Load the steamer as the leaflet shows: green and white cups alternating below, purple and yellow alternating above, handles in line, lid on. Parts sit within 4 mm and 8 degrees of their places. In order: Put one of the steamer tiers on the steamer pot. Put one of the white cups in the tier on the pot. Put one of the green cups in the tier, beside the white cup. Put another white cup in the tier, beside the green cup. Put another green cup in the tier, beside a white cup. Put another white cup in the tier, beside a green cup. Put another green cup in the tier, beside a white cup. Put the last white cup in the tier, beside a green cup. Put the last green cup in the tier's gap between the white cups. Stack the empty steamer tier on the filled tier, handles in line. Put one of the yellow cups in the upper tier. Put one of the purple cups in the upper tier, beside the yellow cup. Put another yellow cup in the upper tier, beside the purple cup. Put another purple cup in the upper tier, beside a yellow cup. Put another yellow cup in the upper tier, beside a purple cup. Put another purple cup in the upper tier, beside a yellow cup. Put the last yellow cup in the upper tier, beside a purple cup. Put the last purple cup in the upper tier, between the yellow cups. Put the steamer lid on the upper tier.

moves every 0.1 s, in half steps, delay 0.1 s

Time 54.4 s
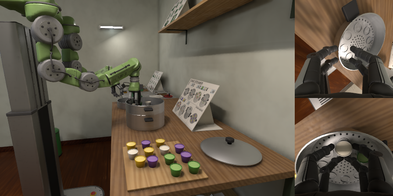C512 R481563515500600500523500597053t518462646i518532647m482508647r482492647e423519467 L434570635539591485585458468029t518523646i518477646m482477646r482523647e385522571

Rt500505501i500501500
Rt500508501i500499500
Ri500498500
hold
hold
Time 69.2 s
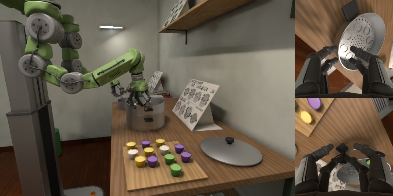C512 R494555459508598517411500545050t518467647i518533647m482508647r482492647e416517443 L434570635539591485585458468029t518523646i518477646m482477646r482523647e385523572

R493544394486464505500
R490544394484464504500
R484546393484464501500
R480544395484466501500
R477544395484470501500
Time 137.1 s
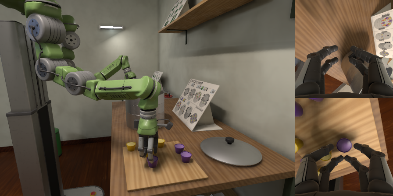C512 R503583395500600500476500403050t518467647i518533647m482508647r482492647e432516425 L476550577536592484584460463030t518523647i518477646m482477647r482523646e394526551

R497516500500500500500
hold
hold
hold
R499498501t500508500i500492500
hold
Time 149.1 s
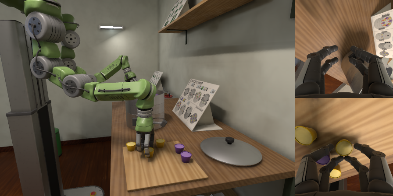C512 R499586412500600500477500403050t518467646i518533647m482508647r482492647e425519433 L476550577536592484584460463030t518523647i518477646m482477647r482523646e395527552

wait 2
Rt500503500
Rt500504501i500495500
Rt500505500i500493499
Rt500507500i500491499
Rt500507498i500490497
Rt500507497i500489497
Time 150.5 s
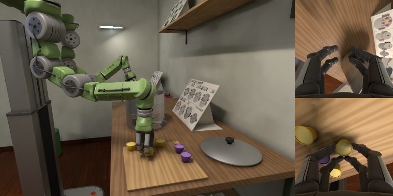C512 R499582412500600500477500403035t518475646i518526647m482508647r482492647e425517433 L476550577536592484584460463030t518523647i518477646m482477647r482523646e395527552

R503404547
R507402562
R508410575
R509418585
R510426589
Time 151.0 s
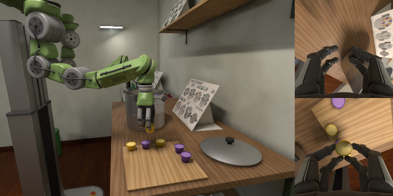C512 R501558427501600499477500403035t518475646i518526647m482508647r482492647e426509438 L476550578536592484584460463030t518523647i518477646m482477647r482523646e395527552

R510430595
R512436599
R510440601
R510442601
R511446602
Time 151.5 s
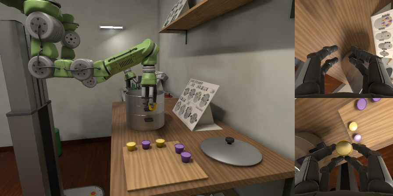C512 R505543449500600499477499403035t518475646i518526647m482508647r482492647e430502444 L476550578536592484584460463030t518523647i518477646m482477647r482523646e395527552

R511450602
R511452605
R510454606e531458548 Le501502501
R510460606
R511466608
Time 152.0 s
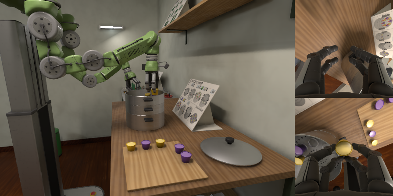C512 R509529480500600499477499403035t518475646i518526647m482508647r482492647e440489458 L476550578536592484584460463030t518523647i518477646m482477647r482523646e395527552

R513476609e534470556 Le501502501
R511490605e532480557
R508516581e523506544 Le501498501
R506534552e513522529
R501534524
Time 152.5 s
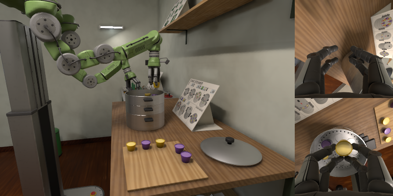C512 R512528505499600499477498403035t518475646i518526647m482508647r482492647e447486471 L476550578536592484584460463030t518523647i518477646m482477647r482523646e395527552

R498524504
R499512496
hold
R499500496501502499500
hold
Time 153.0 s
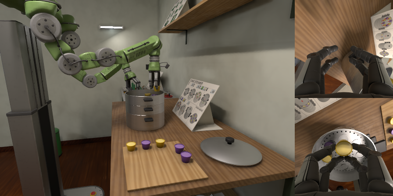C512 R512533507500600500477500403035t518475646i518526647m482508647r482492647e447489471 L476550578536592484584460463030t518523647i518477646m482477647r482523646e395527552

R499498499
hold
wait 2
R497498494
hold
hold
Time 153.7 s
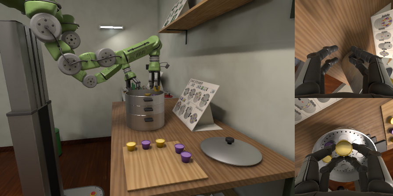C512 R512533507500600500476500403035t518475646i518526647m482508647r482492647e446489471 L476550578536592483584460463030t518523647i518477646m482477647r482523646e395527552

hold
R497518497
R496538498500498500500
R496552498
R497554497
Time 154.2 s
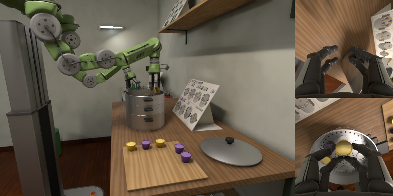C512 R512538507500600500477500403035t518475646i518526647m482508647r482492647e446493471 L476550578536592483584460463030t518523647i518477646m482477647r482523646e395527552

R497548497
R499536499
R499524499
R497514497
hold
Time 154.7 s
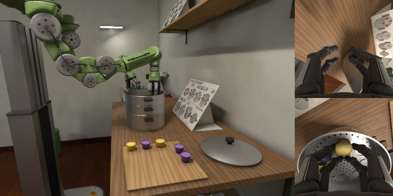C512 R512548507500600500477500403035t518475646i518526647m482508647r482492647e445499470 L476550578536592484584460463030t518523647i518477646m482477647r482523646e395527552

R497500497
hold
hold
Rt500492500i500508500
Rt500486500i500510500
Rt500483499i500510500
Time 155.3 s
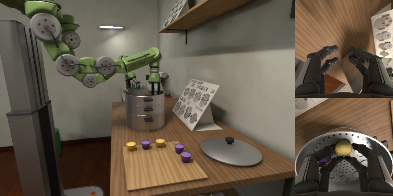C512 R512549507500600500477500403041t518471646i518528647m482508647r482492647e445499470 L476550578536592483584460463030t518523647i518477646m482477647r482523646e395527552

Rt500494500
Rt500503501i500500499
Rt500507501i500498500
hold
Rt500503500i500498500
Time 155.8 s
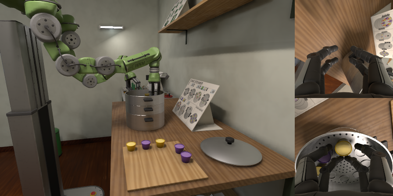C512 R512549507500600500477500403052t518465647i518534647m482508647r482492647e445499470 L476550578536592483584460463030t518523647i518477646m482477647r482523646e395527552

hold
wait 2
R499472496
R500444489
R505422473500504500500
R510422452499508501500
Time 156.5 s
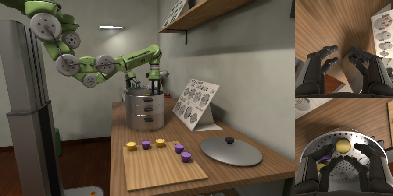C512 R513541506500600500477500403049t518467647i518533647m482508647r482492647e446494469 L476550578536592483584460463030t518523647i518477646m482477647r482523646e395527552

R516442427499510501500
R519472407500512503500
R521504397501512501500
R523520396500514500500
R522536399499514501500
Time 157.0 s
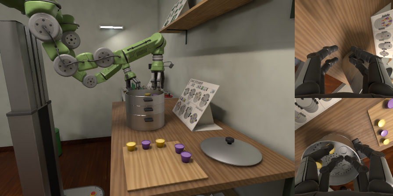C512 R518533485500600501467501405049t518467647i518533647m482508647r482492647e447491459 L476550578536592483584460463030t518523647i518477646m482477647r482523646e395527552

R521542403499514501500
R519548407499512499500
R521550409499512499500
R521554409499514499500
R521554409499514499500
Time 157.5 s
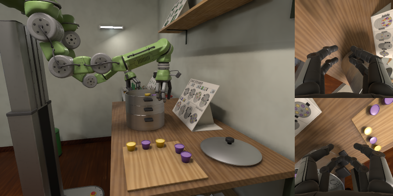C512 R524545460499600500456500410049t518467647i518533647m482508647r482492647e449498448 L476550578536592483584460463030t518523647i518477646m482477647r482523646e395527552

R519556410499514499500
R518554411500514500500
R518556411500512500500
R519556413500512497500
R519558416500510497500
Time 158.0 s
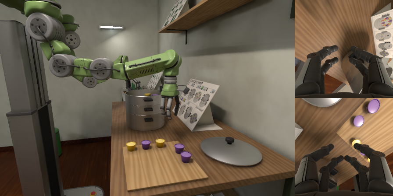C512 R529560437498600500446499416049t518467647i518533647m482508647r482492647e453503438 L476550578536592484584460463030t518523647i518477646m482477647r482523646e395527552

R518558420499508499500
R513550435
R508540454499502496500
R504528475
R502516490
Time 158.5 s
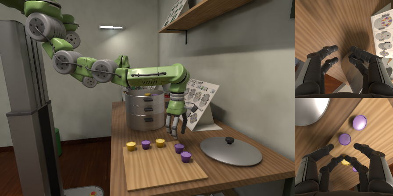C512 R533574420499600500441500419049t518467647i518533647m482508647r482492647e457505431 L476550577536592484584460463030t518523647i518477646m482477647r482523646e395527552

R499506499
R497500500500500500500
hold
hold
hold
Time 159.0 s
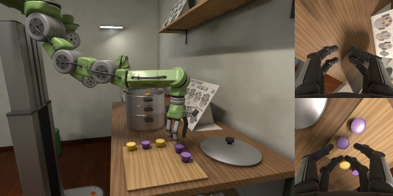C512 R533575419499600500441500419049t518467647i518533647m482508647r482492647e457505431 L476550577536592484584460463030t518523647i518477646m482477647r482523646e395527552

hold
R497498503
hold
R497498503
hold
hold
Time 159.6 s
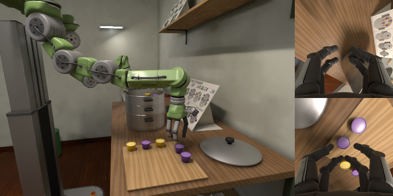C512 R533575419500600500441500419049t518467647i518533647m482508647r482492647e457505431 L476550577536592484584460463030t518523647i518477646m482477647r482523646e395527552

hold
R499516501
R497536503499500499500
R497544503
R499536501
R499524501
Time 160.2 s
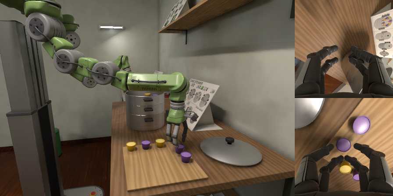C512 R533583420500600500441499419049t518467647i518533647m482508647r482492647e458506432 L476550577536592484584460463030t518523647i518477646m482477647r482523646e395527552

R497516500
hold
hold
hold
Rt500508500i500492500
hold
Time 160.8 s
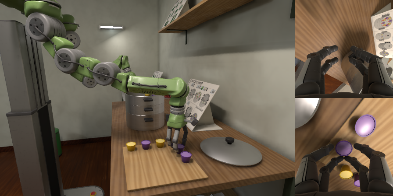C512 R533586420500600500441500419049t518468647i518533647m482508647r482492647e458507432 L476550577536592484584460463030t518523647i518477646m482477647r482523646e395527552

hold
hold
Rt500503500i500495500
Rt500505500i500492499
Rt500506499i500490498
Rt500507499i500489498
Rt500507498i500488497
Rt500508497
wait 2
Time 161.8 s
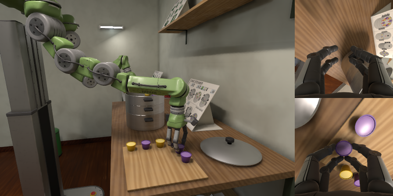C512 R533586420500600500441500419034t518475647i518526647m482508647r482492647e458507432 L476550577536592484584460463030t518523647i518477646m482477647r482523646e395527552

R496470504
R493438510
R488412522500504500500
R482404539500508500500
R479404553500510500500
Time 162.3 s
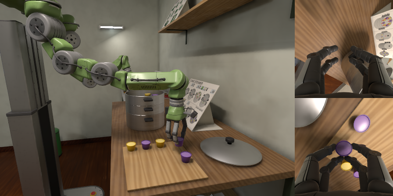C512 R532573423501600500440500420034t518475647i518526647m482508647r482492647e454506434 L476550577536592484584460463030t518523647i518477646m482477647r482523646e395527552

R474410566501514501500
R470420576501516501500
R467426581500516503500
R465434585500514503500
R465438588500514503500
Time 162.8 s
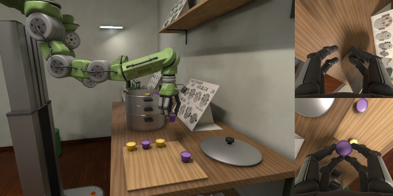C512 R525552441501600499430500428034t518475647i518526647m482508647r482492647e448503443 L476550578536592484584460463030t518523647i518477646m482477647r482523646e395527552

R464444592501514501500
R464446595501516501500
R464450595501516501500
R462452597501516501500e485460539 Le501502501
R462456597501514501500
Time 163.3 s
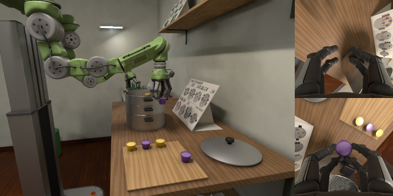C512 R517538465501600500421501438034t518475647i518526647m482508647r482492647e443497452 L476550578536592484584460463030t518523647i518477646m482477647r482523646e395527552

R461458598501514501500
R459464597501512501500
R461470595501510501500
R468490580
R476506559500504500500
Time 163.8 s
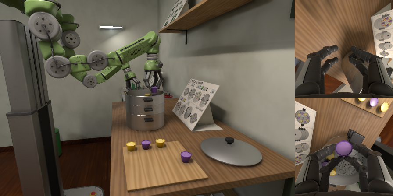C512 R507529491500600500415500447034t518475647i518526647m482508647r482492647e440492463 L476550578536592484584460463030t518523647i518477646m482477647r482523646e395527552

R486514532
R491514511
R497508500
R497502497
hold
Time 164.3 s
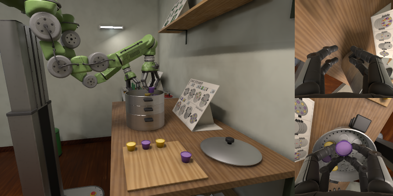C512 R505533497500600500415500448034t518475647i518526647m482508647r482492647e439495465 L476550578536592484584460463030t518523647i518477646m482477647r482523646e395527552

Re493464496 Le496494498
hold
hold
hold
hold
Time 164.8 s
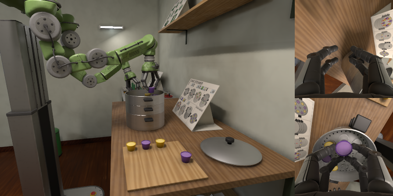C512 R505532497500600500415500448034t518475647i518526647m482508647r482492647e438490464 L476550578536592484584460463030t518523647i518477646m482477647r482523646e395527552

hold
R499500496
hold
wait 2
R497518497
R499540496
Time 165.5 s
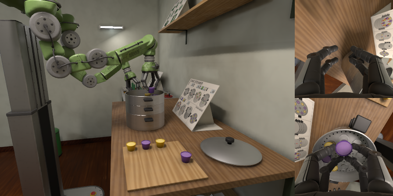C512 R505534497500600500415500448034t518475647i518526647m482508647r482492647e438491464 L476550578536592484584460463030t518523647i518477646m482477647r482523646e395527552

R499554496500498500500
R500552497
R499548499500500500500
R496536498
R496524498
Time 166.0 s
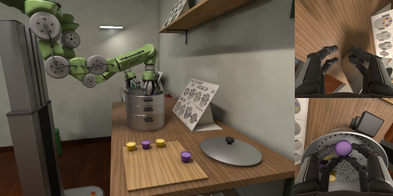C512 R505547497500600500415499448034t518475647i518526647m482508647r482492647e437499463 L476550578536592484584460463030t518523647i518477646m482477647r482523646e395527552

R499512499
R499506499
hold
hold
Rt500487500i500510500
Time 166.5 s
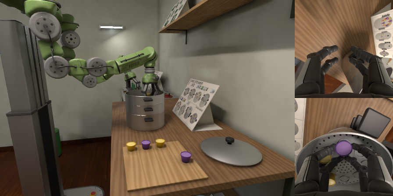C512 R505549497500600500415500447034t518475647i518525647m482508647r482492647e437500463 L476550578536592484584460463030t518523647i518477646m482477647r482523646e395527552

Rt500484499
Rt500484499i500511500
Rt500496500i500505500
Rt500505501i500500499
Rt500507501i500498500
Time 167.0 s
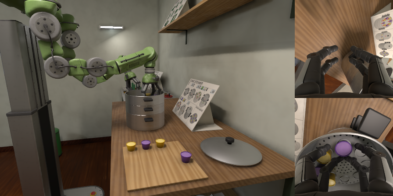C512 R505549497500600500415500447058t518461646i518535647m482508647r482492647e437500463 L476550578536592484584460463030t518523647i518477646m482477647r482523646e395527552

Rt500506500i500498500
hold
Ri500499500
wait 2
R499468496
R499436490501500501500
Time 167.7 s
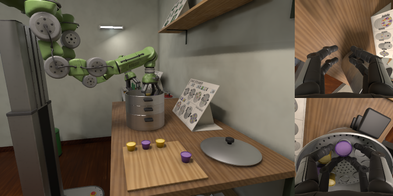C512 R505549497500600500415500447050t518467646i518533647m482508647r482492647e437499463 L476550578536592484584460463030t518523647i518477646m482477647r482523646e395527552

R501414475
R504412455503498503500
R509436428504496504500
R512472406504496504500
R513510394504498504500
